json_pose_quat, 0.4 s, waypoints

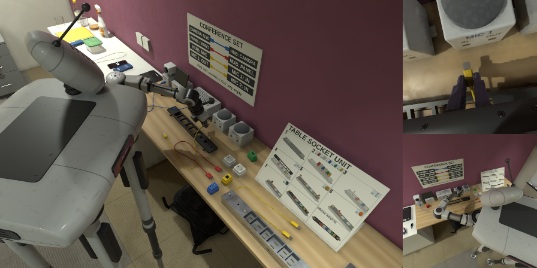R 640 -327 46, 26 -26 -93, -69 -72 1, 14. Base. Camera -460 -492 1007, 72 12 -68, 16 -99 0
{"arm": {"position": [0.640, -0.327, 0.046], "rotation": [0.072, 0.913, -0.365, 0.171], "gripper": 0.014}, "base": [0.000, 0.000, 0.000]}

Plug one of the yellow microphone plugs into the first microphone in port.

{"arm": {"position": [0.644, -0.337, 0.043], "rotation": [0.070, 0.916, -0.356, 0.174], "gripper": 0.000}}
